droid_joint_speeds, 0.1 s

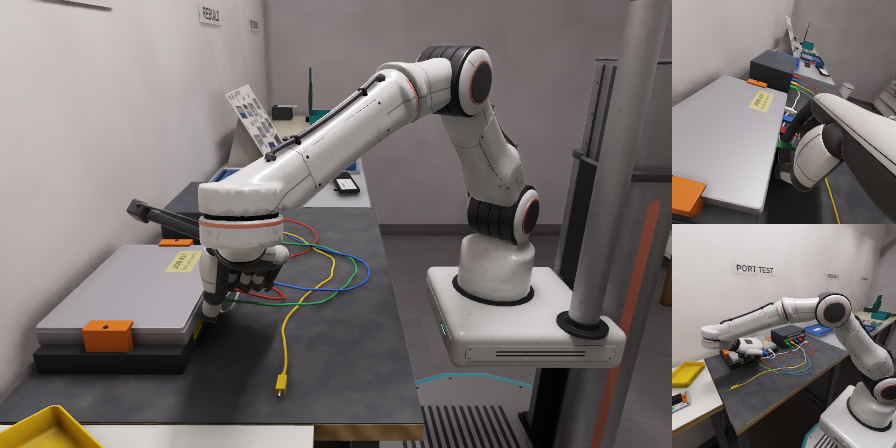R joints -46 36 76 -81 120 114, 590 277 38, 34 -18 -93, -13 -98 14, 1, tips 21 51 154, 25 82 157, 9 64 89, -14 61 80, -31 59 72. Torso joints 314. Base. Camera 404 935 417, 0 -94 -35, -100 0 0

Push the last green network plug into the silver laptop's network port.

[0.01, 0.03, -0.07, -0.02, 0.03, -0.04, 1.00, 0.000, 0.000, 0.000, 0.000, 0.000, 0.000, 0.000, 0.000, 0.000, 0.000, 0.000, 0.000, 0.000, 0.000, 0.000, 0.000, 0.000, 0.000, 0.00]
